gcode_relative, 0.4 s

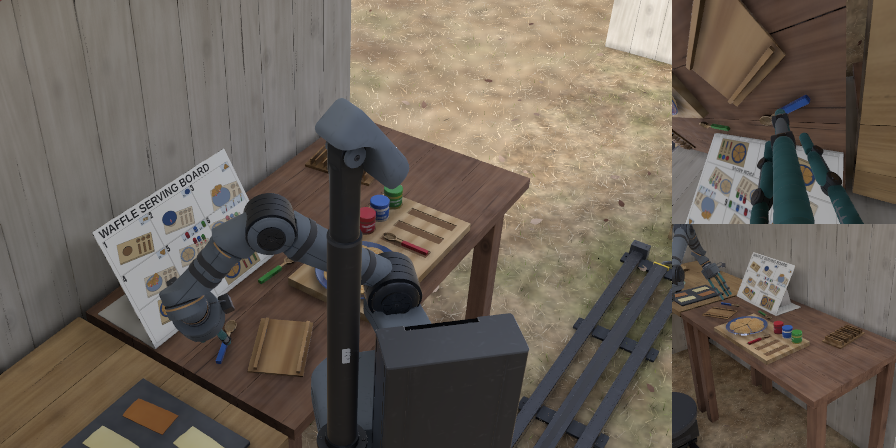R 388 370 62, 53 -18 -83, -79 26 -56, 48. Base. Camera -1082 364 1468, 78 -14 -61, -17 -98 0

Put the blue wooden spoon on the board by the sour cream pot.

G91 G1 X3.9 Y-12.2 Z-32.1 A-0.1 B0.3 C-0.3 S26.3
